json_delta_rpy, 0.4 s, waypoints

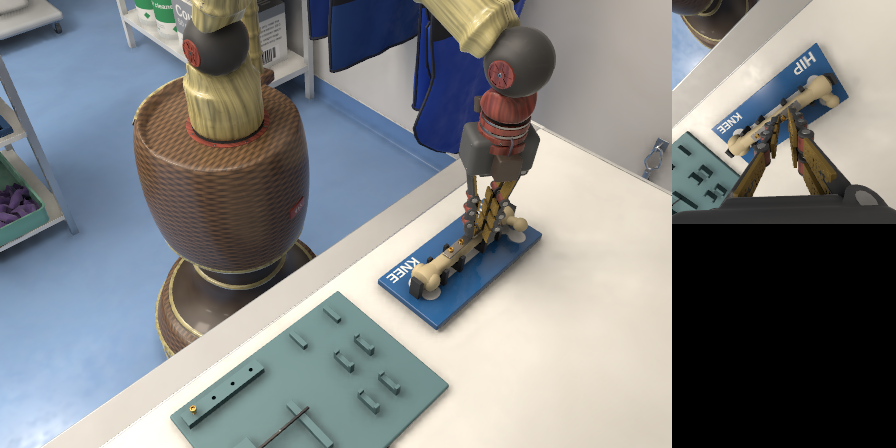R 644 -165 80, 0 0 -100, 80 60 0, 14. Base. Camera 757 -825 730, -34 61 -72, 88 48 0

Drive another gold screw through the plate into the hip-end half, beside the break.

{"arm": {"position": {"x": 2.1, "y": 5.6, "z": 0.4}, "rotation": {"roll": 0.1, "pitch": 0.0, "yaw": 56.0}}, "base": {"forward": -0.2, "left": 0.0, "turn_left": 0.0}}
